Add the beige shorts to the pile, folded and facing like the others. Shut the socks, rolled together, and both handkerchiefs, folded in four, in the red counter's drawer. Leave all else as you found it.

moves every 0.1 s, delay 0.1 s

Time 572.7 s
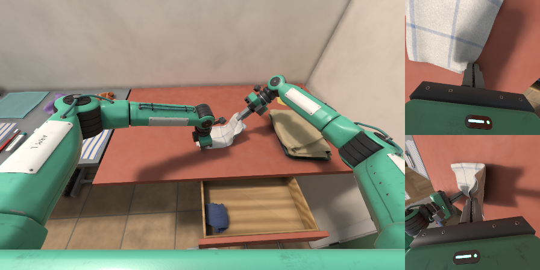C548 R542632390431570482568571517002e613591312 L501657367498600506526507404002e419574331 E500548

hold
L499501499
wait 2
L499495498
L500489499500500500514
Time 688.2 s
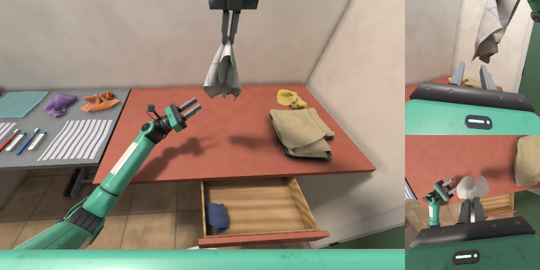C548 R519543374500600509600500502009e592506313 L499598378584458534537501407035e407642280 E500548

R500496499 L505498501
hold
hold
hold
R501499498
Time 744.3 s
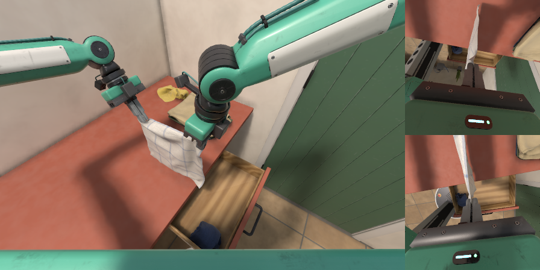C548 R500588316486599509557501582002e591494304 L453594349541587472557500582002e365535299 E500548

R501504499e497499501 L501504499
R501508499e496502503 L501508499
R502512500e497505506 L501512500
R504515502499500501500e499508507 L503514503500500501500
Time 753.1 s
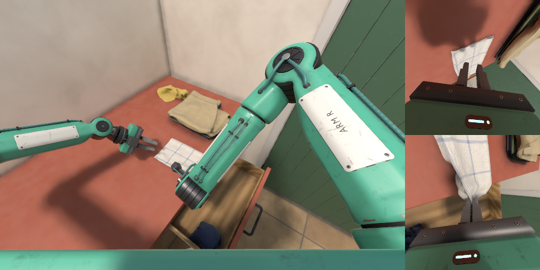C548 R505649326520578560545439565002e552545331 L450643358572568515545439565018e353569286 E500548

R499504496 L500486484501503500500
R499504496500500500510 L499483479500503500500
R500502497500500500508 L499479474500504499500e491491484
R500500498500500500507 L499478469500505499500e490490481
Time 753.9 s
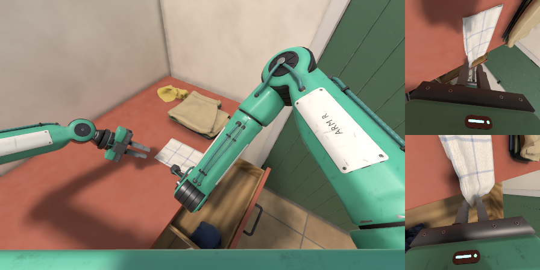C548 R504651324520578559545439565018e551547331 L448629339574567509550437560018e345563272 E500548

R497486489 L502485463500506499500
R497484487 L502486463500506499500
R497481485 L502489466500505500500
R496480484e493487497 L503491472500504500500
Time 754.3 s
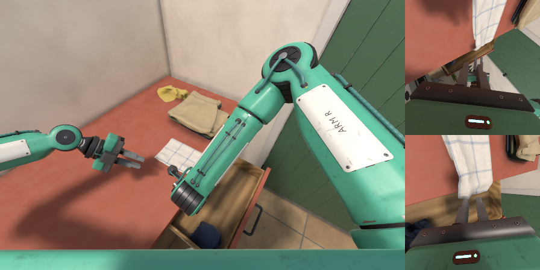C548 R503645320520578559545439565018e550544331 L448622323575566503553436556018e341561261 E500548

R498487489e493490497 L503493479500504499500
R499495496e498498499 L502495484
hold
L501499497
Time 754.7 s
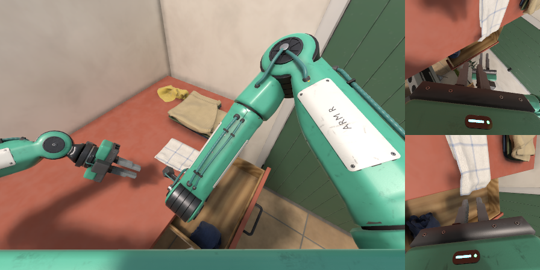C548 R501640317520578560545439565018e548540330 L449619314576565499555436553018e340561255 E500548

hold
hold
R502498498501498500500
R504496498502496500503
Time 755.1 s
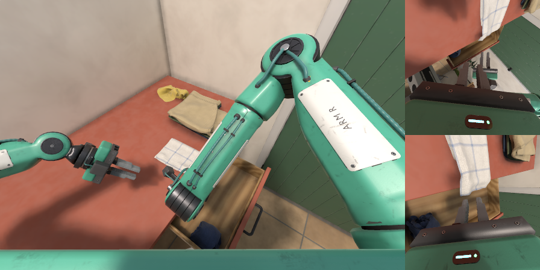C548 R501640317520578559545439565018e548540330 L449619313576565499555436553018e340561254 E500548

R507494499503494500500
R508494500503492500500
R510493499504489500503
R511492499505488500506
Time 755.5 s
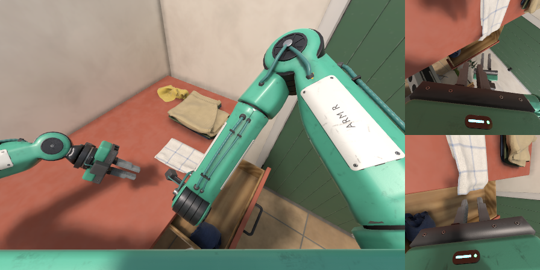C548 R504638316515576564539436567021e549538330 L449619313576565499555436553018e340561254 E500548

R511493500505487500500
R511494500505487500500
R510495500505487500500e503489498
R510497500505487500506e502490498
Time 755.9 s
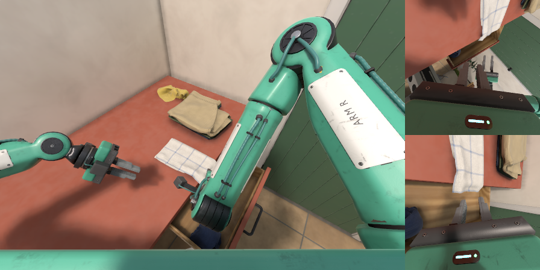C548 R508635317502571571526431568027e551533329 L449619313576565499555436553018e340561254 E500548

R509498501505487500500e504493499
R509499501505487499503e513501502
R510500502505487499500e523510504
R511502501505487500504e528513505
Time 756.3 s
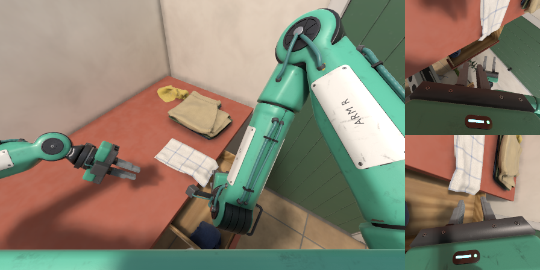C548 R512635317488566575512426567036e554531329 L449620313576565499555436553018e340561254 E500548

R510503501505486500500e533515505
R509504501505486500503e552525505
R509504502505487500500e571536501
R510505502505487500504e576539493
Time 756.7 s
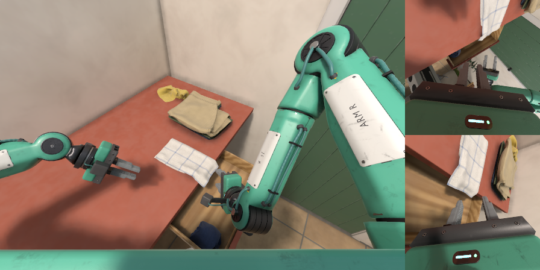C548 R515636318473560575498422562043e570539331 L449619313576565499555436553018e340561254 E500548

R508505502505487500500e570533487
R506506502505486500503e562526482 L501499499
R504506503505486500500e553519480
R504506503505486500503e547515479 Le500499503
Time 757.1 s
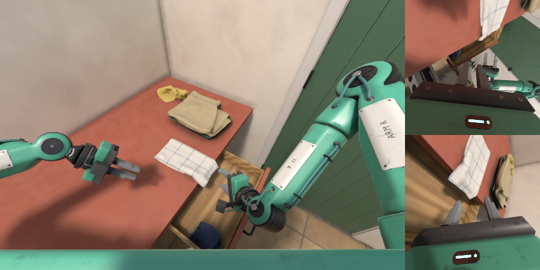C548 R518638319458555573487417555050e599553326 L448619313576565499555436553018e339561254 E500548

R503506503505487501500e541512480
R503507503505487501500e534510480 Le500499501
R503509503505486500500e530509480
R502510504505486500505e526507482
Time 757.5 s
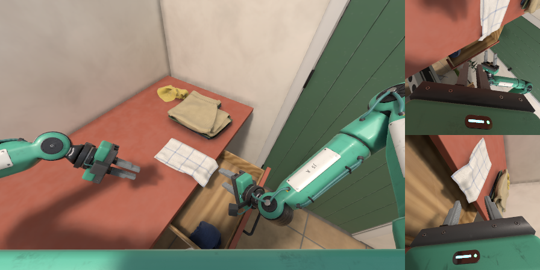C548 R519641321444549567477413545053e617559317 L448619313576565499555436553018e339561254 E500548

R502511503505487500500e523511482
R502511503505487500500e522513481
R502511502504488500500e522513481
R502509501503490500500e519513482
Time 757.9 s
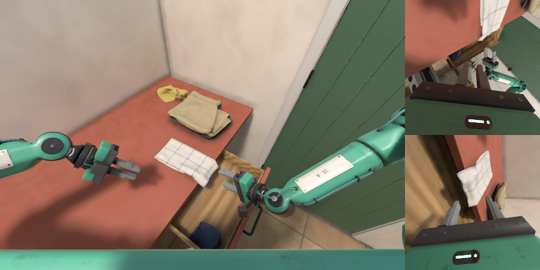C548 R519645323433545559470411534058e627564309 L448619314576565499555436553018e339561254 E500548

R502506500502493500500e512510487
R501504501502495500503e509507491
Re504505495
hold
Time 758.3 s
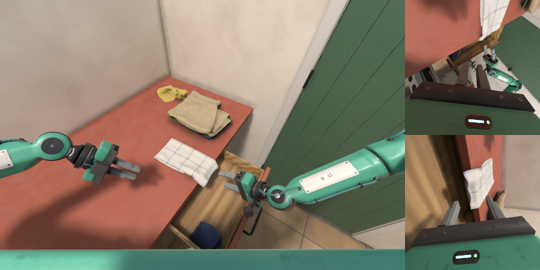C548 R520649324426543551465410525061e633568303 L448619314576565499555436553018e339561254 E500548

hold
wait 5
R500499499
hold
hold
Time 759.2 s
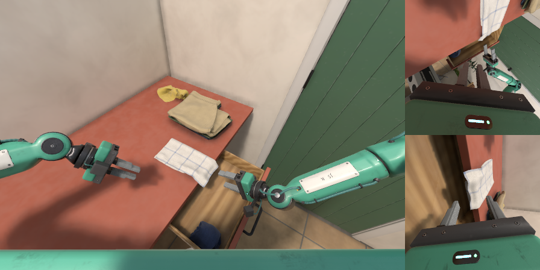C548 R520649324425542551465409524061e634569302 L448619314576565499555436553018e339561254 E500548

R498501501501500501500e501507498
R496503503501500502500e502514495
R494505506502500503500e503520493
R492506508503500504504e502525492
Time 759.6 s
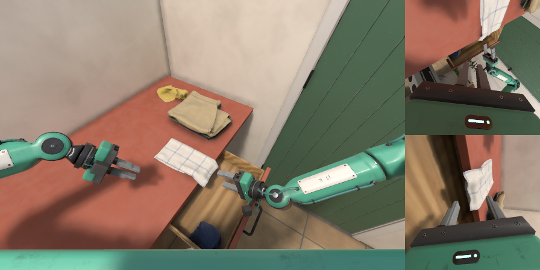C548 R518651325425541552467409523061e634572302 L448619314576565499555436553018e339561254 E500548

R489507510503500505500e501529491
R486507511503500505500e496529494
R484508511503500504500e490523502
R484508510e485515509
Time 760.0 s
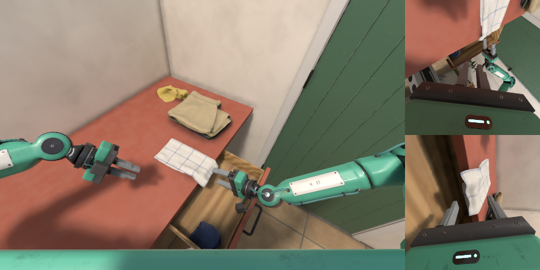C548 R513654330422533553473406519065e634583298 L448619314576565499555436553018e339561254 E500548

R485506509
R487504508
R491502505
R494501503501500501500
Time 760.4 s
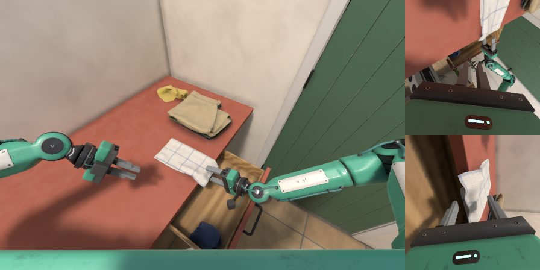C548 R507657334422532553474405518065e628588302 L448619313576565499555436553018e339561254 E500548

R498500502
R500500500
hold
hold
R500499500500500500483
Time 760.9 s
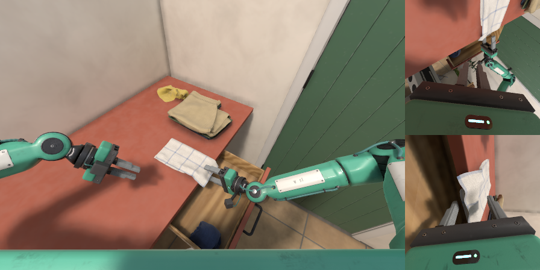C548 R505657335421531554475405518065e627589303 L448619313576565499555436553018e339561254 E500548

R499498500500500500467
R499497500
R501497499500500500482
R502497498
